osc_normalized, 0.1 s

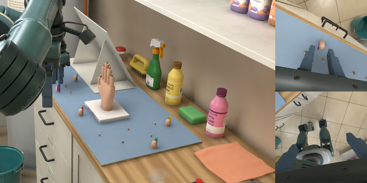R 252 -140 349, 0 0 -100, 0 -100 0, 110. L 230 561 66, 0 0 -100, -57 82 0, 29. Base. Camera 318 -960 735, 14 89 -42, 99 -12 7

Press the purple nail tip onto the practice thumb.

[0.000, 0.000, 0.000, 0.000, 0.000, 0.000, -1.00, 0.000, 0.000, -0.070, -0.001, 0.000, 0.006, 0.48, 0.000, 0.000, 0.000]
